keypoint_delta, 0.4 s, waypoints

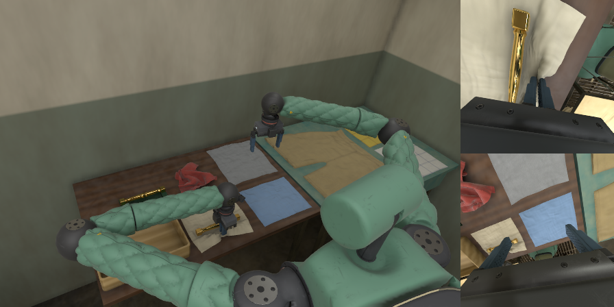R 209 813 1099, 0 100 0, 94 0 35, 110. L 49 1051 833, 0 100 -1, 49 0 -87, 6. Camera 1073, 5 62 79, 100 -7 0

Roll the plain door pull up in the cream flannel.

R499500500 L503510494515500472484500528
